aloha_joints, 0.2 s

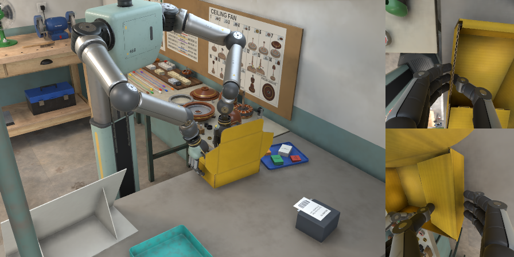R joints 71 22 -114 92 -35 -18 -97, 482 6 863, 15 35 -93, -36 -85 -38, 58, tips 0 -40 145, 23 36 147, 0 36 147, -23 36 147. L joints 73 30 -113 91 -58 -15 -53, 469 162 857, 0 -2 -100, 93 -37 1, 0, tips 0 11 144, 23 -4 146, 0 -4 146, -23 -4 145. Torso joints 902. Base. Camera 1298 -1147 1834, -53 69 -48, 79 61 0
[1.283, 0.530, -1.976, 1.592, -1.005, -0.254, -0.918, 0.00, 0.000, 0.011, 0.144, 0.023, -0.004, 0.146, 0.000, -0.004, 0.146, -0.023, -0.004, 0.145, 1.231, 0.390, -1.987, 1.601, -0.619, -0.316, -1.687, 0.46, 0.000, -0.040, 0.145, 0.023, 0.036, 0.147, 0.000, 0.036, 0.147, -0.023, 0.036, 0.147, 0.902, 0.000, 0.000, 0.000]

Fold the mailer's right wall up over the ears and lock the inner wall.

[1.278, 0.530, -1.979, 1.582, -0.999, -0.252, -0.926, 0.00, 0.000, -0.007, 0.135, 0.023, 0.010, 0.139, 0.000, 0.002, 0.143, -0.023, 0.006, 0.140, 1.234, 0.385, -1.986, 1.593, -0.630, -0.307, -1.685, 0.45, 0.000, -0.038, 0.145, 0.023, 0.036, 0.147, 0.000, 0.036, 0.147, -0.023, 0.036, 0.147, 0.902, 0.000, 0.000, 0.000]
